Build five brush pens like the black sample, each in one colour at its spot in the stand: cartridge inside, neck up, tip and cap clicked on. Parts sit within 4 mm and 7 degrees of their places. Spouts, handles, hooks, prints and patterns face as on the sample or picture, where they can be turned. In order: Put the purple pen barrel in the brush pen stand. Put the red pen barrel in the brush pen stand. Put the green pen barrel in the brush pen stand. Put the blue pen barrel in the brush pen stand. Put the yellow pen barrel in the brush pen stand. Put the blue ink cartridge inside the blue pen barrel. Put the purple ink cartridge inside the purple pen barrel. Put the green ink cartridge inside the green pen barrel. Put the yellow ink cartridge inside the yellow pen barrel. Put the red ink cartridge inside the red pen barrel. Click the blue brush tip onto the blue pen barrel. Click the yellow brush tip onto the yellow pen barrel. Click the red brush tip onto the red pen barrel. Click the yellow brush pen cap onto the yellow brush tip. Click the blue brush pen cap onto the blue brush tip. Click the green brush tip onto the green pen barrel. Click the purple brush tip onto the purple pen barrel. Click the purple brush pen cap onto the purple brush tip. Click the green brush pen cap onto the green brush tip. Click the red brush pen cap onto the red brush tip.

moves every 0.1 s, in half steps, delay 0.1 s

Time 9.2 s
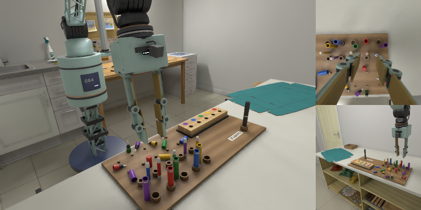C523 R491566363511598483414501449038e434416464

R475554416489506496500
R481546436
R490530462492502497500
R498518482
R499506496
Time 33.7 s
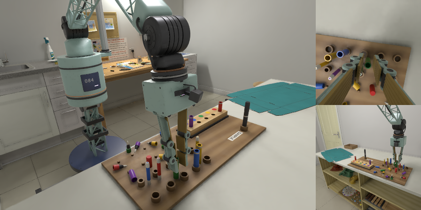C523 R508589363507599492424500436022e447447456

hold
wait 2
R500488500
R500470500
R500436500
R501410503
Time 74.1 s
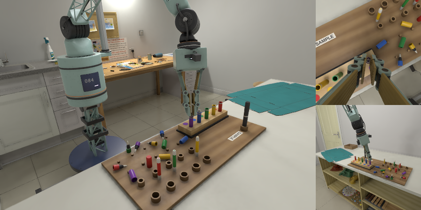C523 R529580428502597474400500493009e469408499

R500498500500500500511
hold
hold
hold
hold
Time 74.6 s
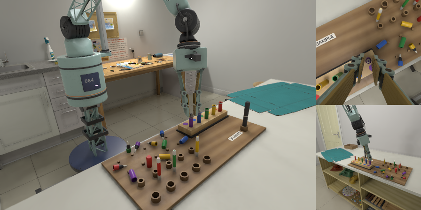C523 R529580428502597474400500493021e469408499

hold
hold
hold
hold
hold
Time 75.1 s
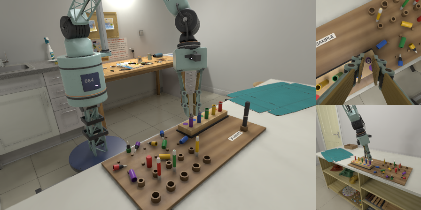C523 R529580428502597474400500493021e469408499

hold
R499490497
R497476490
R486456467
R477446441
R467452416
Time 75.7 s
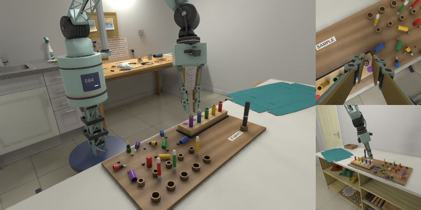C523 R527574424502596474400500493021e467406499

R461462403
R458476393
R457484391
R456496393
R458504393
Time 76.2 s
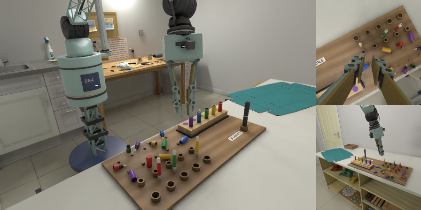C523 R517566398502597475400500493021e456407487

R458516393
R460524398
R468540418
R477544445
R489536473
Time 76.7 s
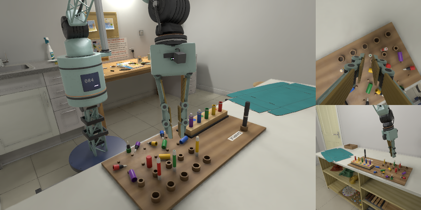C523 R508572374502597476400500493021e450419472

R495522490
hold
R501502503
hold
hold
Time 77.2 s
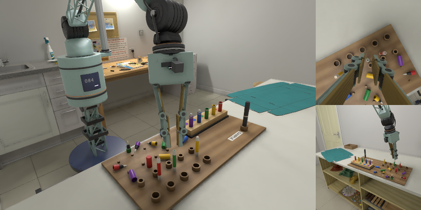C523 R507576372502597474400500493021e449423470

R500510500
R503522499
R503532499
R500534500
R499526502
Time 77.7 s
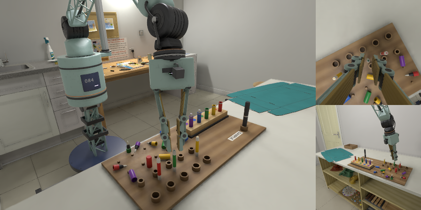C523 R507580372502597474400500493021e450425469

R500516500
hold
hold
R500502500500500500488
hold
R500500500
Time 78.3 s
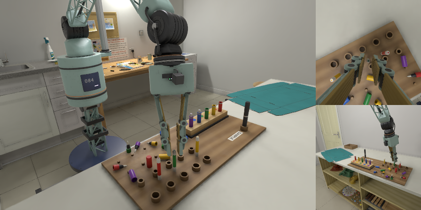C523 R507583372502597474400500493020e451428468

hold
hold
hold
R500490500
R502474505
R512444519500498500500
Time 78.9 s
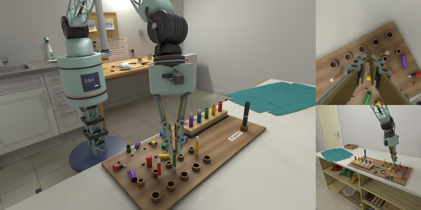C523 R507583372502597474400500493009e451427468

R522424538500496500500
R537422562500494500500
R545434580502492501500
R552450591501492503500
R554460596501492503500
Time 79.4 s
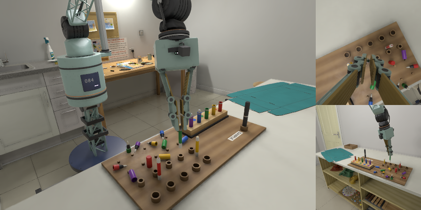C523 R514567383504596473401501489009e452413478

R558470600502492501500
R559476600504490501500
R559480602504492501500
R559486602504492501500
R559490602502492501500
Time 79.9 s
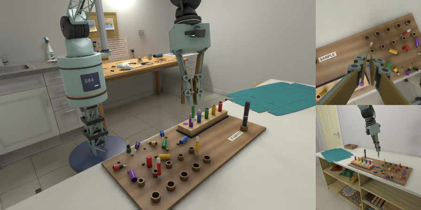C523 R528559409505596473402500481009e459402495

R559494602503490499500
R561500603504490499500
R558504600504492501500
R552510587
R539514569503498499500
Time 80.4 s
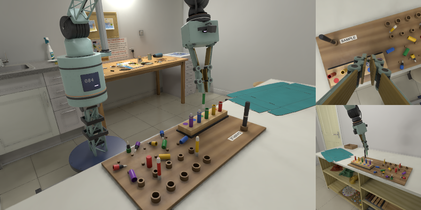C523 R543557435506596474403499474009e467397509

R522514540503498499500
R511512517
R504506506
hold
hold
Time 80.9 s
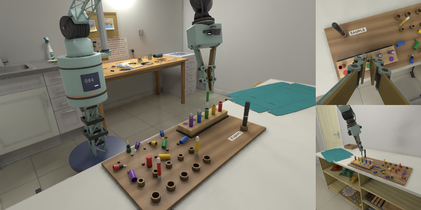C523 R549560445507596474404499473009e472398515

hold
R501508498
R500514500
R500518500
R500516500
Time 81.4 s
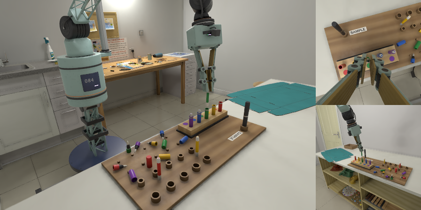C523 R549562445507597475404500473009e472399514

R500516500
R500522500
R500538500
R500554500
R500566500
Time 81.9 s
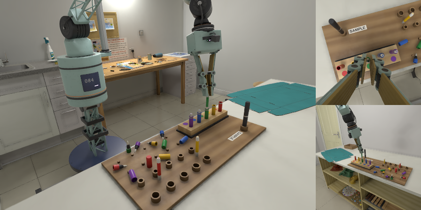C523 R549567445507597475404500473009e474402513

R500562500
R500542500
R502522501
R499504502
hold
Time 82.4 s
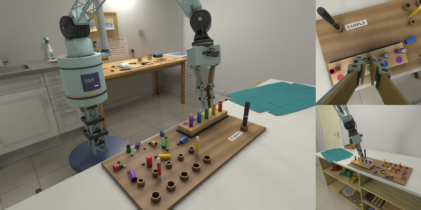C523 R549580445507597475404500473009e478410510

R500502500
hold
R500500500500500500511
hold
hold
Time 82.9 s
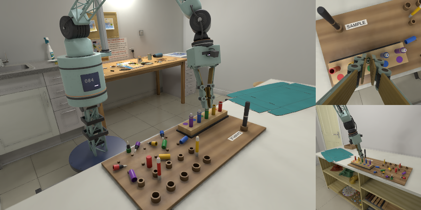C523 R549580445507597475404500473011e478410510

hold
hold
hold
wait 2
R500490500
R499476496
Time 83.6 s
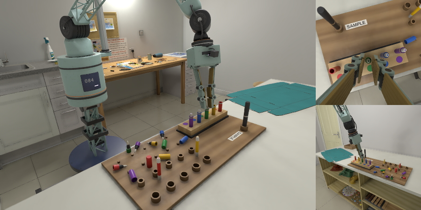C523 R549580445507597475404500473021e478410510

R493452478
R482438455
R470448425
R463468404
R460490394
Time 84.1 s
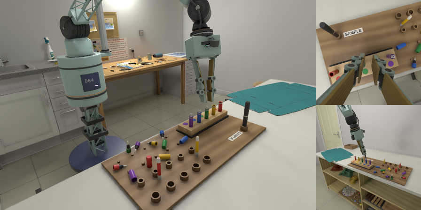C523 R546569437507596475404500473021e472404507

R458498391
R458506391
R458516391
R458520393
R460522398
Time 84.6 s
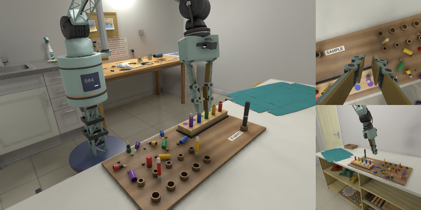C523 R536568412507597476404500472021e464411492

R466528413
R473530433
R485524460
R493516483
R501506498
